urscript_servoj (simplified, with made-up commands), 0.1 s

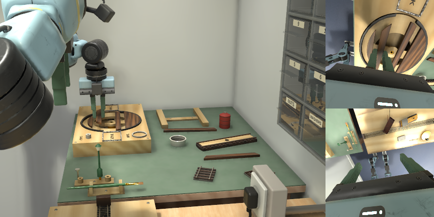R joints 135 25 -67 103 -69 115 -95, 422 -95 1119, 0 0 -100, 0 -100 0, 110. L joints 120 75 -93 95 90 -87 -72, 487 487 871, 0 0 -100, 100 -4 0, 16. Torso joints 366. Base. Camera 479 -835 1316, 16 94 -31, 99 -17 0
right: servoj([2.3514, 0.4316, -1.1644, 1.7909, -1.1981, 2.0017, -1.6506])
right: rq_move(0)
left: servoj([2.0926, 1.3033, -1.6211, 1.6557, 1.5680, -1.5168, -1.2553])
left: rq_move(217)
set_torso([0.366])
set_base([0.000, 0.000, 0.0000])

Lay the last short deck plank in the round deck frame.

left: servoj([2.0823, 1.2989, -1.6235, 1.6535, 1.5644, -1.5046, -1.2538])
left: rq_move(229)
set_base([0.000, 0.000, 0.0002])
